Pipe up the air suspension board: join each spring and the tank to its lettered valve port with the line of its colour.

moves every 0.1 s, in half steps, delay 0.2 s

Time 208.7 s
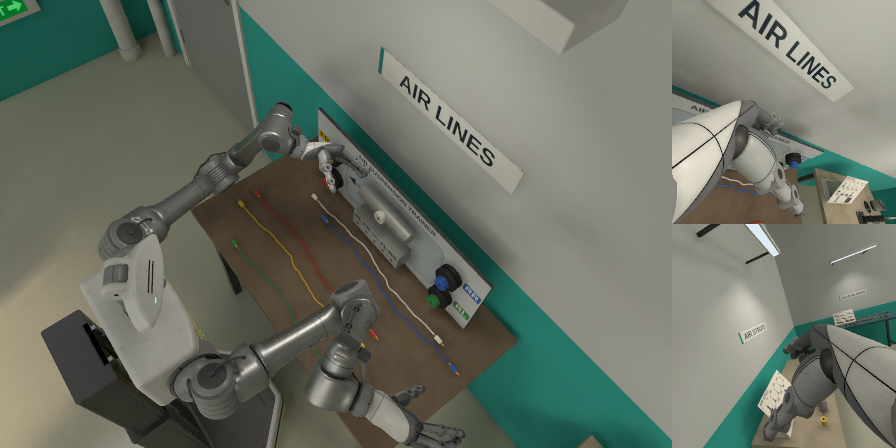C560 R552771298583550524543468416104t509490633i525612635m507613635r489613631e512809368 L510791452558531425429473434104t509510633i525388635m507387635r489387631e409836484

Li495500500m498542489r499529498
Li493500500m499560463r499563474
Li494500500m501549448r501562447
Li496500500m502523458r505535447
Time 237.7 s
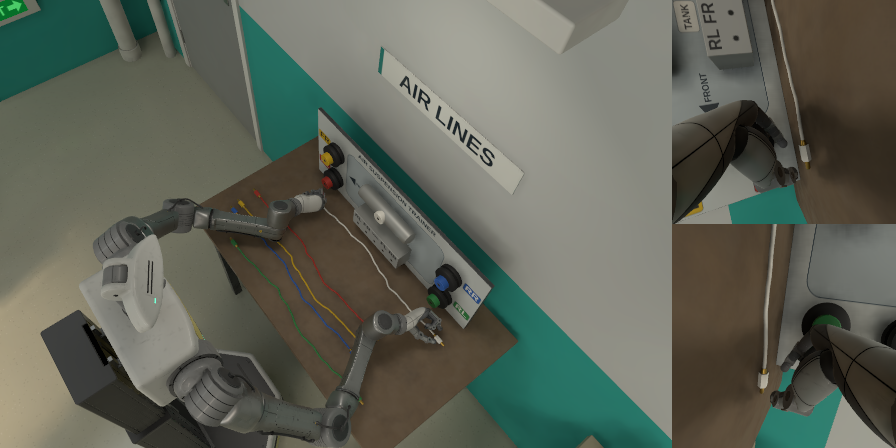C560 R584914385574553459548500588019t515526634i516576635m507546580r489544571e496877306 L482914518502554584400499503020t514474634i517424635m506453580r489457571e370876471

R497496500
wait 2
R499500498500498500500i500501500 L499500498t500501500i500499500
R503508500500494500500t501503500i500497500 L501510502502502499500t501497500i500503500
R506518501500490500500t501504500i500496500 L505520503502504499500t501496500i500504500
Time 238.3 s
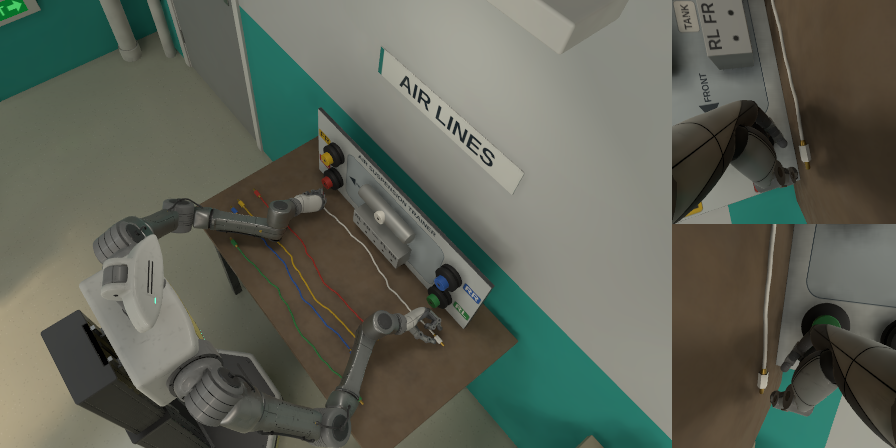C560 R584914385574554459548500588020t515526634i516576635m507546580r489544571e496877306 L482914518502554584400499503020t514475634i517424635m506453580r489457571e370876471

R506526501501490502500 L505528503500504500500
R506532501501490502500t501503500i500496500 L505530503500504500500t501497500i500504500
R503530500t501503500i500496500 L501532502t500497500i499504500
R500528497i500496500 L500530500i499504500
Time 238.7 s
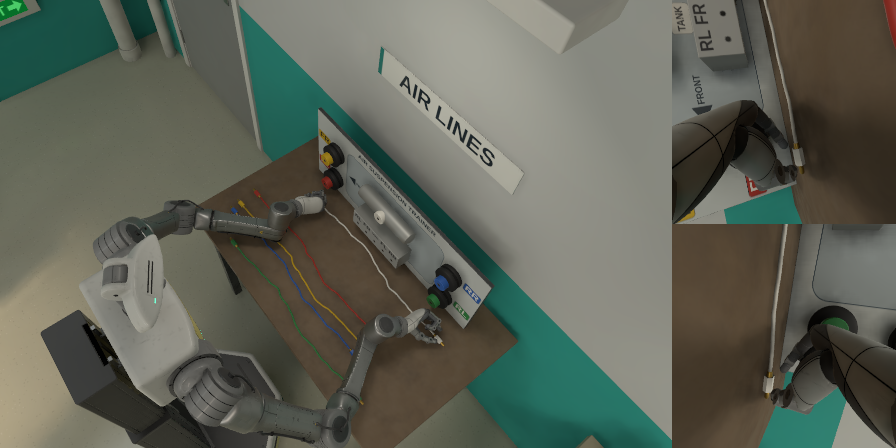C560 R586920386576554465541501591014t515530634i517572635m507547580r489544571e496877305 L483920519505553584400499506014t515471634i517427635m506453580r489457571e371878469

R499520498t500498500i500496500 L497522500t499502500i500504500
R499524498i501495500 L497524500i501505500e506502498
Ri501494500 L498526501i501506500e504502502
Ri501494500 Li501506500
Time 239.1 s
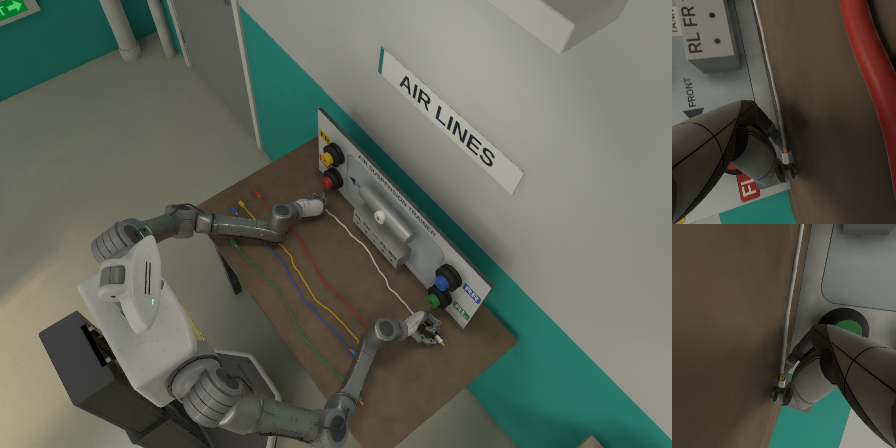C560 R586921386578553466540499592012t515531634i516570636m507547580r489544571e495878307 L484921519506552585400501507012t515470634i516430636m506453580r489457571e372878468

Ri501493500 Li501507500
Ri501491499 Li501508499
Ri502490499 Li502509499
Ri502489499 L494524502i502511499
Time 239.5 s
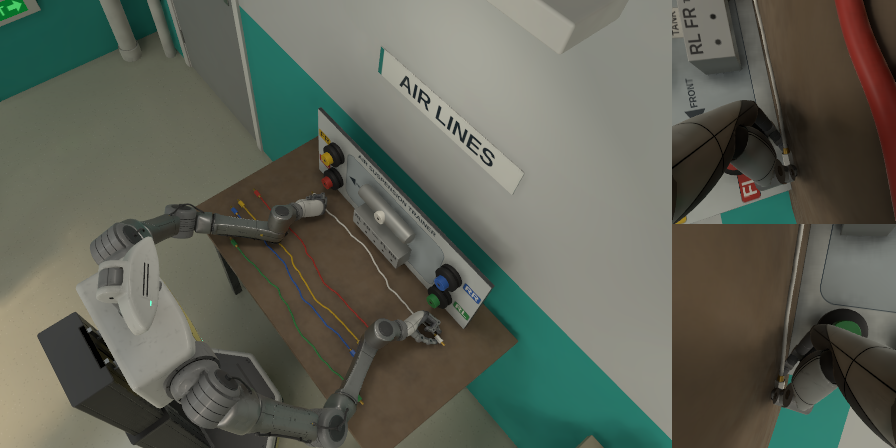C560 R586921386578553467540498591012t515529634i516568637m507547580r489544571e495879307 L484921519507552585400502507013t515472634i516432637m506453580r489457571e372879468

R501518494i502488498 L494520502
R501512494t501508498i503484495m500500499 L494512502i502513498
R498504494t503528492i507466485m500500497r500500497 L493504501t502482496i505526491m500500499r500499499
R492494491t505542481i510452471m500500496 L489496496t504464487i508542479m500500497r500500497
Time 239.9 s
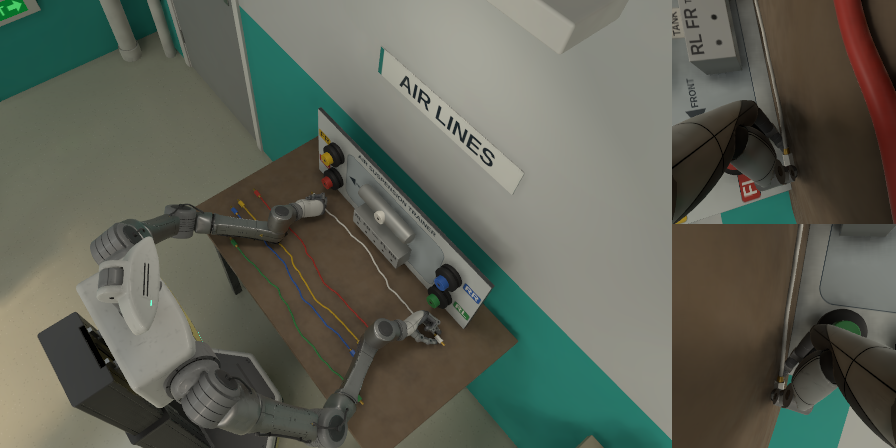C560 R586921386578553467540498592010t515530634i516565638m507547580r489544571e495879306 L484921519507552585400502507012t515472634i516435638m506453580r489457571e372879468

R476484483t506542478i512450466r500500497 L479486484t506452476i512553464m500500496
R466474481t505542477i511453468m500500497r500500497e499494470 L472480472t506456477i510548466r500500497
R466470484t504538481i509457473m500500497r500500497 L474472472t505458479i509544471m500500497r500500497
R474478487t505541478i511453468m500500497r500500497 L481478480t504465484i508538478m500500497r500500497
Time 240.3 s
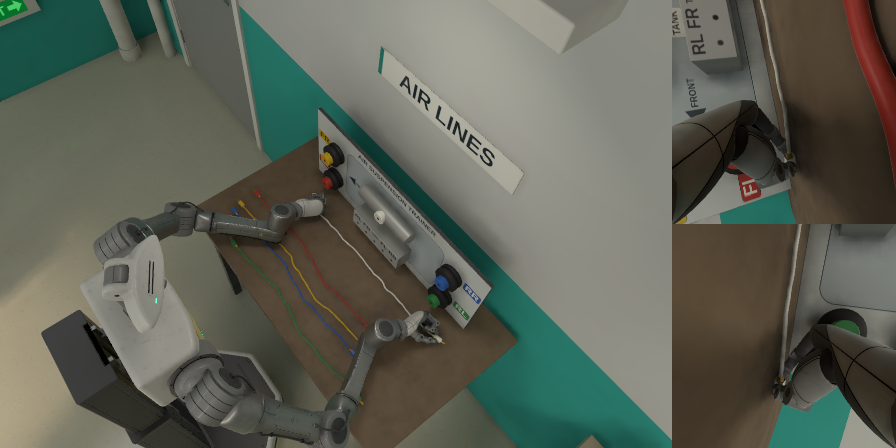C560 R583920385577554466541500591001t516536633i517560636m507547577r489544568e495878301 L482920517505553584400500506003t516467633i518443636m506453577r489457569e368878469

R487490493t504538480i510454471m500500497r500501497 L491490489t504467486i508537479m500500497r500499497
Rt503531485i508461478m500500497r500501497 Lt502475491i506531485m501500497r500499497
Rt502524490i506467484m500500497r500501497 Lt502480493i505525489m501500497r500499497
Rt501517494i505474489m500500497r500501497 Lt502479493m500500497r500499497
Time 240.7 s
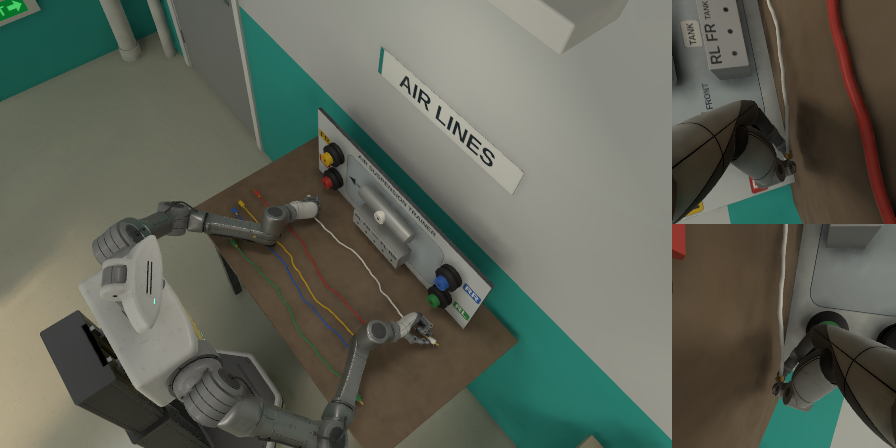C560 R579916383577554466541500591001t516537633i517561636m507547572r489545564e494878298 L479916513505553584400500506003t516467634i518443636m507453573r489456564e365878469

Rt501518494m500500497r500501497 Lt502477492i504523489m500500497r500499497
Rt501520493i504477490m500501497r500501498 Lt502477492m500499497r500499498
Rt502522492r500501499 Lt502477492r500499499
R493496495t502521493i504480492m500501499 L492494496500498500500t502478493i503521491m500499499r500499499
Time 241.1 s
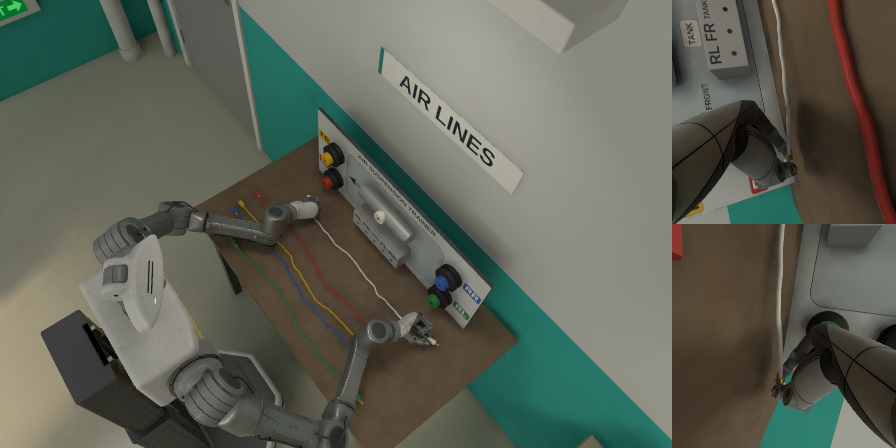C560 R579916383577554466541500591003t516534634i518558636m507547569r489546560e494878298 L479916513505553584400500506004t515468634i518444636m507453570r489455561e365878470

R481486490500502500500t502520494i503480492 L480486488500496500500t502479493i502520491
R462472479500506500500t502519494i504481492m500501500 L461474478500492500500t502480494
R443460471500508497500t502518494 L439460470500486500500t502480494i503519492
R428458469499510498500t502522492i502478490 L424454467500484500500t503477492i503523489e451504496
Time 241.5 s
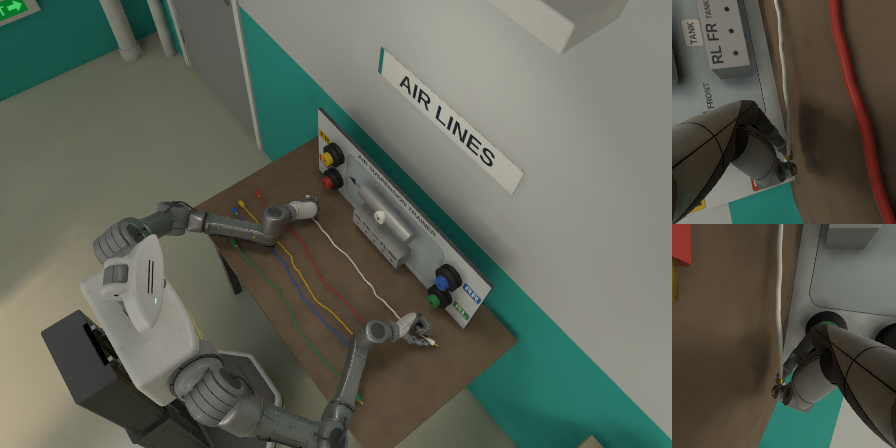C560 R575913380576554464542500591004t516534634i520559636m507548568r489547560e493879295 L474913511502554584400499503004t516468634i520443636m507452568r489454560e362878469

R419458468500512500500t503526490i496475487 L414458467500482500500t503473490i503526487e447502495
R416460470500512500500t504529488i497472485 L411462470500482500500t504469488i506529485
R416466473499512498500t505532486i503468483 L408466472500482500500t505466486i507532483
R412470474497512500500t506536483i506466481e469520494 L404472475501480502500t505463483i507535479
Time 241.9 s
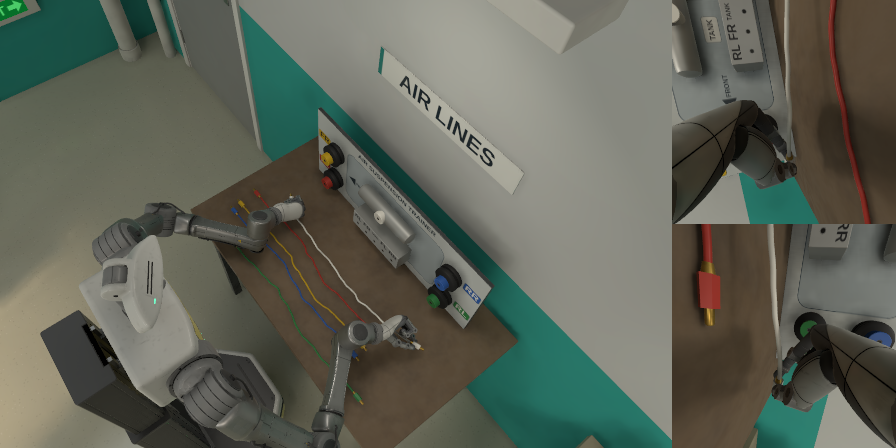C560 R560905374574554460548500588004t516534634i519558636m507549568r489547560e487882289 L459905504494554584400500493004t515468634i518444636m507452568r489454560e349879468

R409476476497512500500t506537482i507464480e467522498 L404476477501480502500t505461482i508536478
R408482479499512498500t506537482i507464479e461526503 L401482477501480502500t505462483
R407488481500512500500t506536482e455528508 L400490478500480500500t505462483
R405498482498512501500t506536483e451530509 L401498480500480500500t505462482
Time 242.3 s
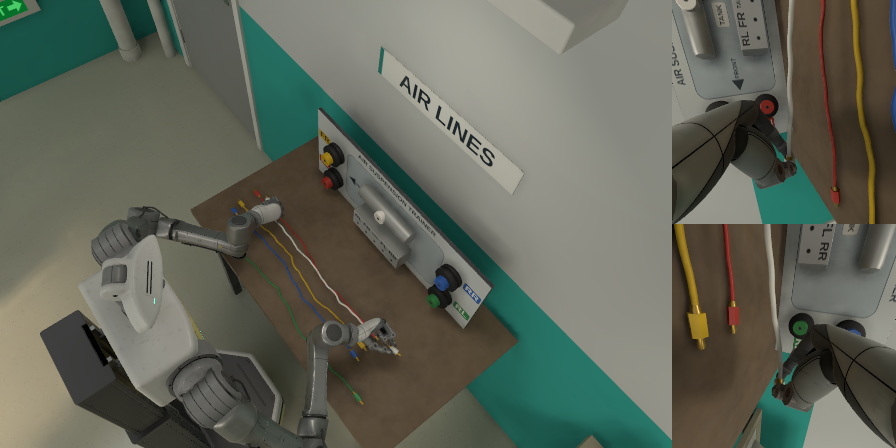C560 R539899368570554454555500583003t516535633i518559636m507549568r489547560e479887287 L435899498481554582402500478004t516468634i518444635m507452568r489454560e335880463

R408512482497512500500t506536483e446530510 L402510482501482502500t505462482
R414528483499514498500t506536483e444528507 L409526484501482502500t505462483
R426546488499512498500 L419544486501480502500t505462483
R441562491498510501500 L434560489501482502500t505464484i507534480
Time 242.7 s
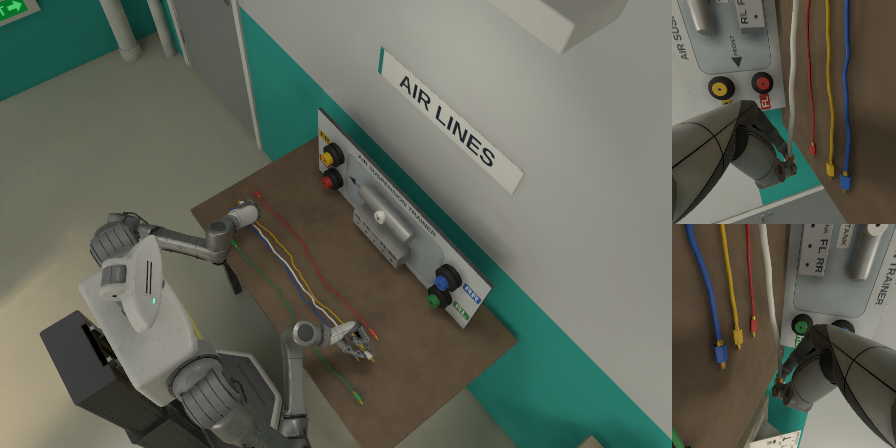C560 R519901364566554448562499578003t516535633i518559636m507549568r489547560e467893288 L414901494471554579406500466004t516468634i518444635m507452568r489454560e320879456

R462568492498510501500 L458568493501484502500t503471489i505527486m500499499r500499500e482510468
R481562495500508500500 L478564495500488500500t503474491i504524489e495512478
R492550499 L489550496t504470489i505528486
R496536498 L496534498t505467486i506531483
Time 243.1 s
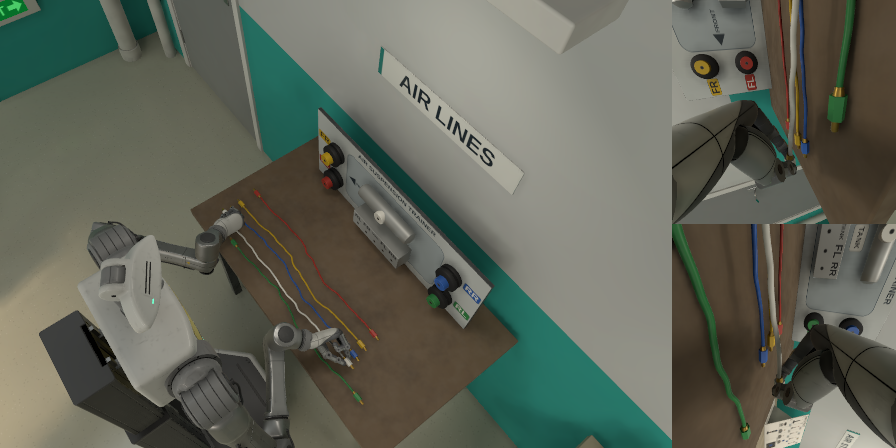C560 R510915363562553443568500574003t516535633i518559636m507549568r489547560e458896288 L404915493462554575411500455004t516468634i519444636m507451567r489453560e315881449

R497522497t506534484i507466482 L499520498t504467487
R500512497t505526489i505474487m500500499 L500512497t503475491i504523489r500500499
Rt504519494i503482493r500501499 Lt503481494i503516493
R499500498t504516495i503484494 Lt503479493i503518492
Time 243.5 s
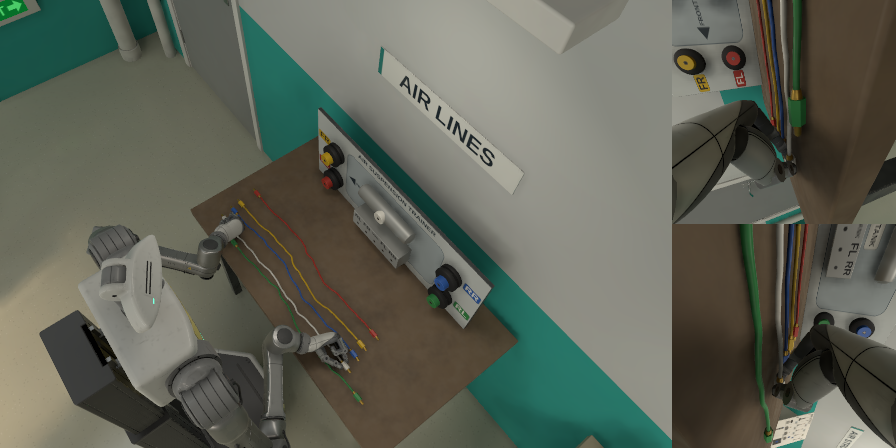C560 R509921363562553443568500574003t516535633i517559636m507549568r489547560e456896288 L403921493461554575411500454005t516468634i518444636m507451567r489453560e315882447

Rt504517494 Lt503475492i504523490r500500501
Rt505517494r500500501 Lt504472490i504527487
Rt505521492i504479491m500500501 Lt504469488i503531484
Rt505524491i504475489r500499501 Lt505465485i506533481
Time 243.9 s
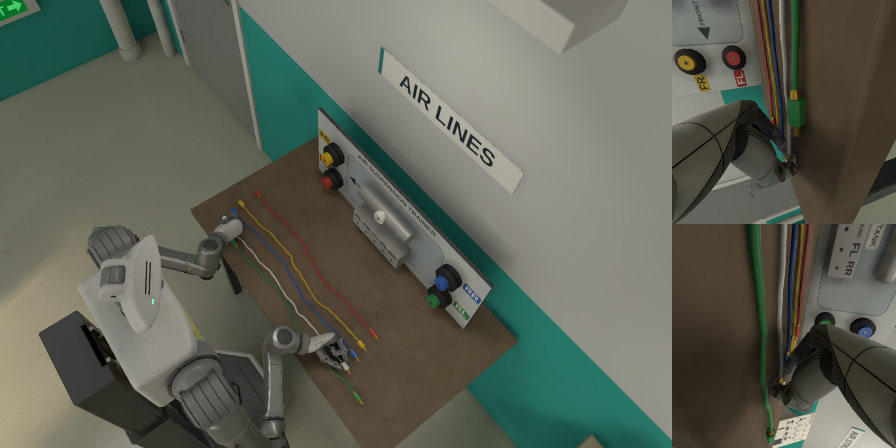C560 R509921363562553443568500574004t516535633i518559636m507549567r489547559e456896288 L403921493462554575411500454005t516468634i519444636m507451567r489453560e315882447

Rt505523491i504477490 Lt506461482i507536478
Rt503513496i502488495 Lt503477492i504521490
Rt500501500i499499500m500500499r500501500 L496500498t500498500i500502500
R497502497t500499500i499500500 L495500497t500501500i500499500
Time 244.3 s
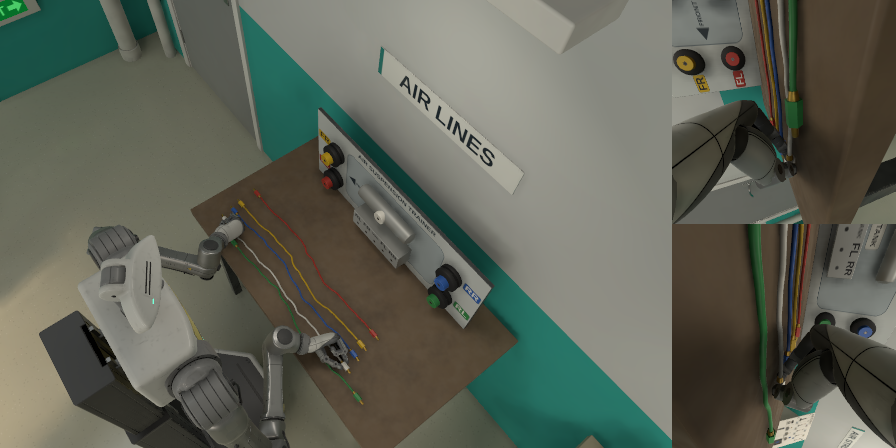C560 R509921363562553443568500574003t516535633i518559636m507549568r489547560e456896288 L403921493461554575411500454004t515468634i518445635m507451567r489453560e315882447

R496500495t500499500i500501500 L492500496
R496500495 L492498496t500501500i501500500
R496498495t500499500i500501500 L492494496i501500500
R499490496t499496500i499503499 L496488498t499505499i500497499
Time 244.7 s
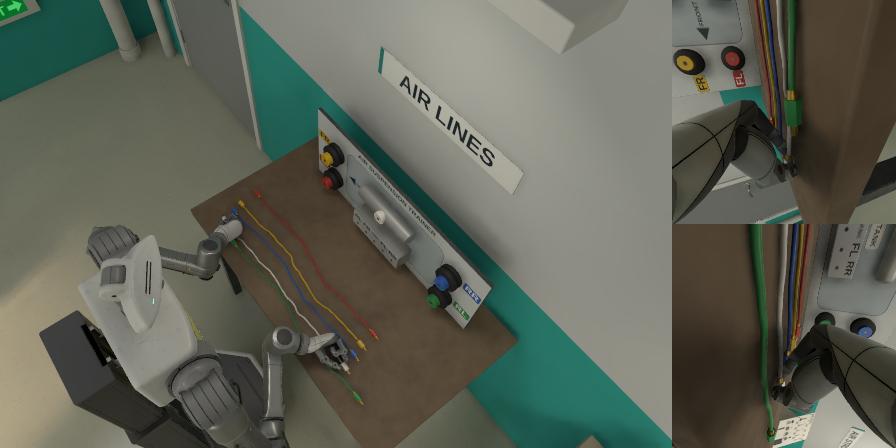C560 R509921363562553443568500574007t516533633i517562637m507549567r489548560e456896287 L402921492462554575411500454008t515470634i517441636m507451567r489453560e313881447

R500480497t499492500i499510498m500501504r500498504 L498478501t499507499i499489498m500501505r500502505
R505474506t498490501i499514499m500499506r500499505 L506472508t499509500i498483499m500502508
R514470520499502498500m500498509r500496507e521500529 L519470520m500502509r500501506
R528472537499504498500t499496500i500505500m500499505r500498507e531502547 L534472539502498499500t500502501m500500505r500501506
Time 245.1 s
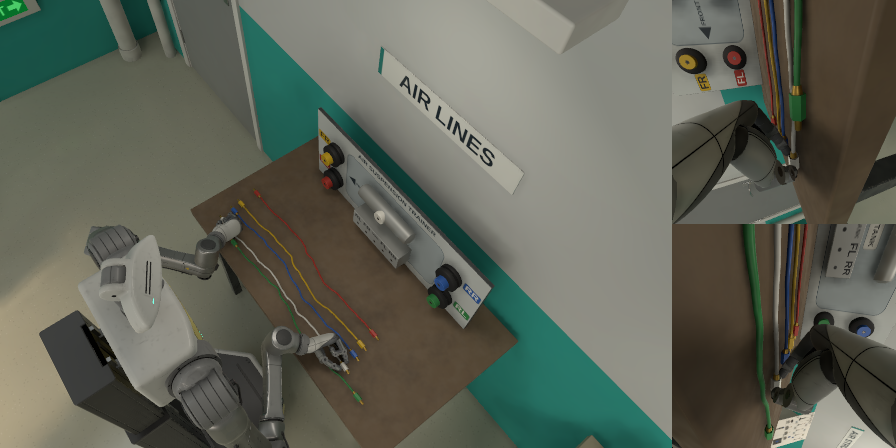C560 R509918362562554443568500574015t515528633i516568635m507549569r489546562e457896288 L402918493462554575411500454016t514475633i518435635m507452570r489454563e313881448

R543476556500504500500t500500499i500501500m500498505e533502566 L550476558t500499500m499499504
R553480565501504502500t500502500m500499504r500500503e535498577 L560482567500498500500t501497500m500500502r500502504
R558484568501504502500r500500502e539494579 L567486572t501497500m500500502
R557490567502504499500t500503501e538490578 L567492569500500500500t501497500m500500502
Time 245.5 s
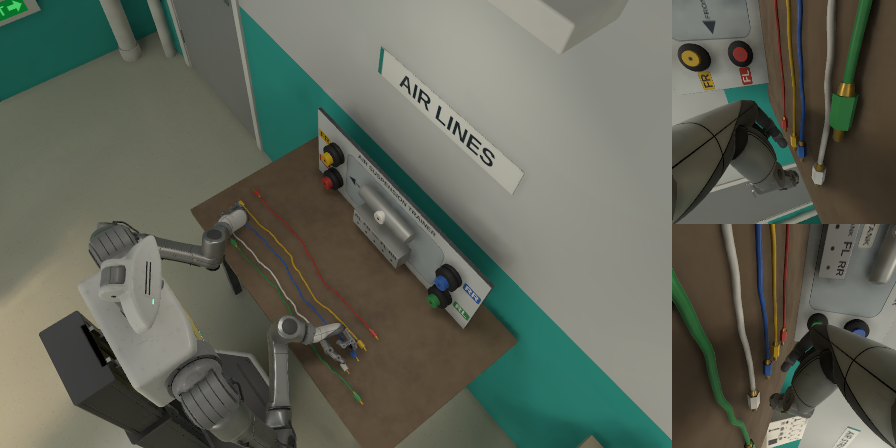C560 R518912374560553441570500571022t514523634i516576635m507546578r489544570e464896301 L412912505461554574412500453024t514478634i516424635m507452578r489456570e324881455

R555500564502504499500m499501502 L564498566500500500500
R546506553501504502500 L555504555t500498500m500500502
R533510535 L539510538e542496520
R519508520502500499500 L521510519e526496513
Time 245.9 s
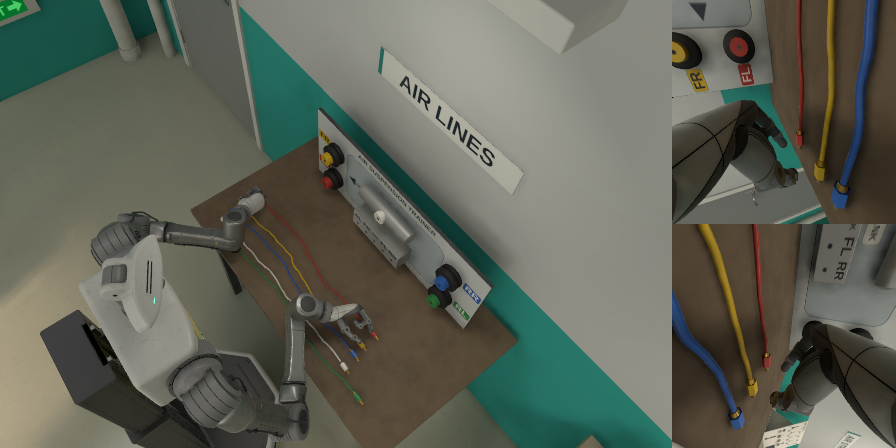C560 R528912387558553438573500569020t514526634i516576635m507547580r489544571e470894317 L425912518459554574412499452021t514475634i516424635m507453579r489457571e338881462

L507504505
hold
R499500496 L499496498500500500500
hold
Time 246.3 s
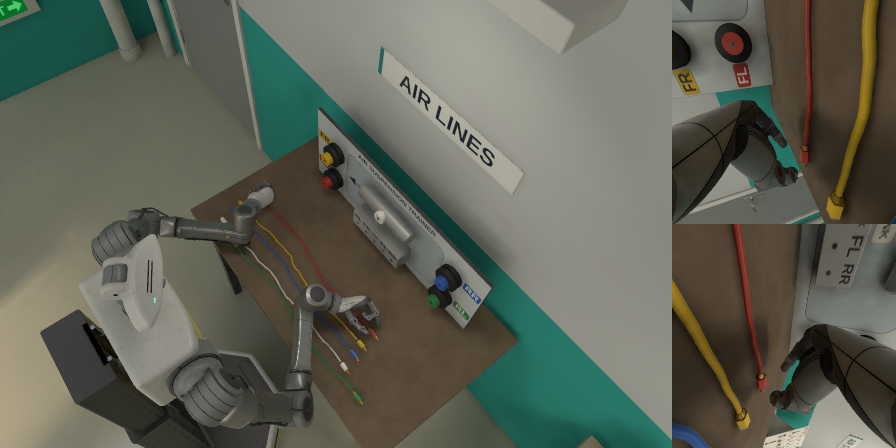C560 R532913391558553438573500568020t514526635i516576635m506547580r489544571e471893320 L429914523460554574412500453020t514474634i516424635m507453580r489457571e341881464

L500498497
hold
hold
R500498497 L501498494
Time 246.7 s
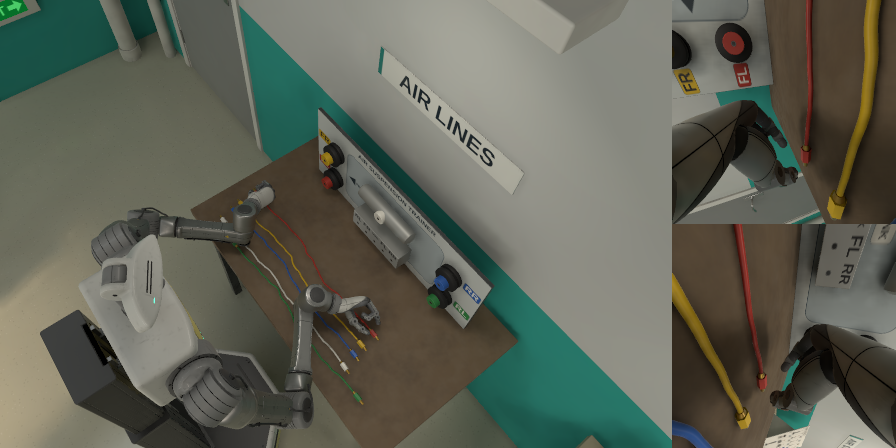C560 R532914391558553438573500568020t514526635i516576635m506547580r489544571e471893320 L429914522460554574412499453020t514474634i516424635m507453580r489457571e341881464

hold
hold
hold
R500510497501494502500t501504500i500497500 L500506497t501498500i500502500
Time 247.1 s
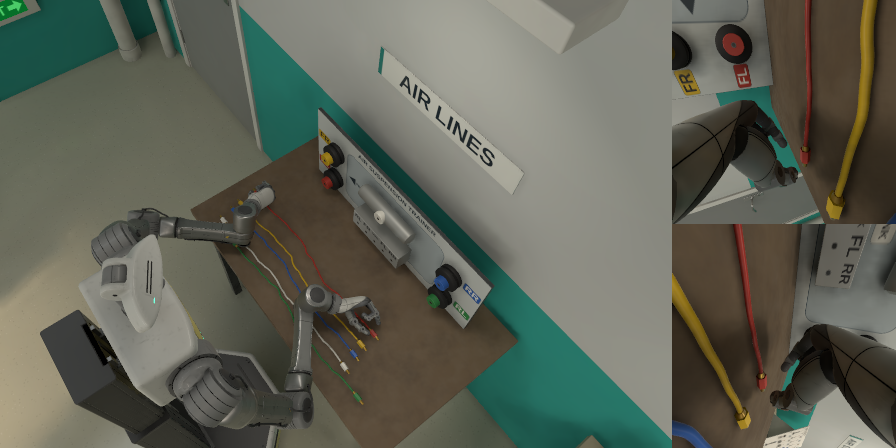C560 R532914391558553438573500568020t514526635i516576635m506547580r489544571e471893320 L429914522460554574412500453020t514474634i516424635m507453580r489457571e341881464

R501520494501486502500t501506500i500495500 L502518499t501496500i500504500
R501528494500486500500 L500526500
R501532494500488500500t501505500i500495500 L500530500t501496500i500504500
R499534496t501505500i500495500 L500530500t501496500i500504500
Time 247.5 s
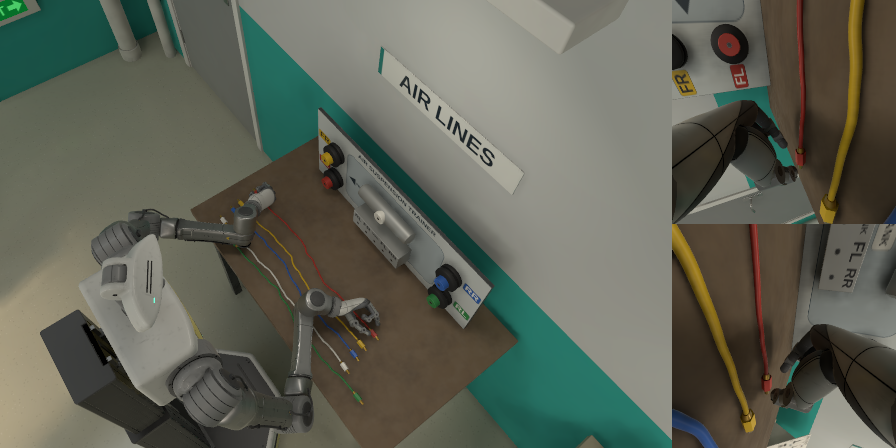C560 R533918391563554443567500574012t515531635i517572635m506547580r489544571e471894316 L429919522460554574412499452015t515471634i517427635m507453580r489457571e342882463

R499530498t501505500i500495500 L500528497i500504500
R500522500501498502500t500499500i501495500 L500520497t501497500i500504500
R499524498t500500499i501494500 L500522497t501496500i501504500
Ri501493499 L500524497i501505500
